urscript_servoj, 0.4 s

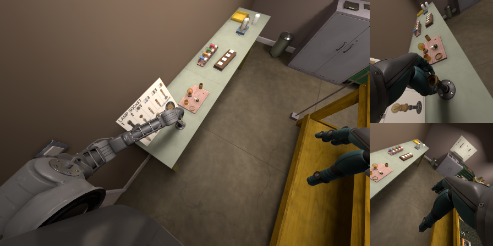R joints 104 60 -69 131 82 -98 69, 421 -185 1466, 0 0 -100, 100 0 0, 96, tips 15 -12 123, 21 106 124, 4 106 125, -13 107 122. L joints 3 31 -23 100 4 -64 46, 513 289 977, -1 0 -100, -96 -28 1, 33, tips 15 -24 124, 24 -71 125, 6 -72 125, -10 -40 63. Torso joints 606. Base. Camera 210 35 1748, 35 24 -91, 57 -82 0
servoj([1.8140, 1.0451, -1.2124, 2.2945, 1.4261, -1.7050, 1.2036]) # right
rq_move(0) # right
set_thumb([0.015, -0.012, 0.123]) # right
set_index([0.021, 0.106, 0.124]) # right
set_middle([0.004, 0.106, 0.125]) # right
set_ring([-0.013, 0.107, 0.122]) # right
servoj([0.0588, 0.5399, -0.3947, 1.7458, 0.0695, -1.1151, 0.8091]) # left
rq_move(168) # left
set_thumb([0.015, -0.024, 0.124]) # left
set_index([0.024, -0.071, 0.125]) # left
set_middle([0.006, -0.072, 0.125]) # left
set_ring([-0.010, -0.040, 0.063]) # left
set_torso([0.606])
set_base([0.000, 0.000, 0.0000])

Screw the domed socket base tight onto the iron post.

servoj([1.8151, 1.0449, -1.2121, 2.2938, 1.4268, -1.7064, 1.2024]) # right
servoj([0.2150, 0.8487, -0.6109, 1.6455, 0.8492, -0.7341, -0.0186]) # left
rq_move(208) # left
set_thumb([0.017, -0.043, 0.119]) # left
set_index([0.023, -0.063, 0.123]) # left
set_middle([0.006, -0.063, 0.122]) # left
set_ring([-0.010, -0.041, 0.059]) # left
set_base([0.000, 0.000, -0.0001])
